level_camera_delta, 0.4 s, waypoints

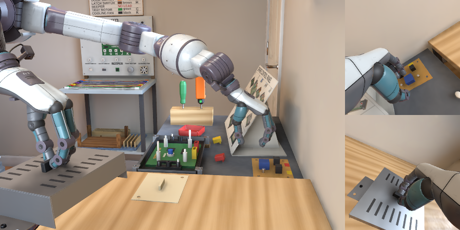R -223 245 671, 6 100 -2, 87 -6 -49, 4, tips 21 48 153, 33 72 154, 9 73 154. L 245 392 1182, -1 100 -1, -99 -1 16, 44, tips 21 -25 153, 33 -90 154, 9 -91 154. Base. Camera 448, -1 25 97, 100 2 0

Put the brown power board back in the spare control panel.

R500499500500500500496t504529488i497484493m499488495 L539528490500500499500t500500500i500500500m500500500 B500500500
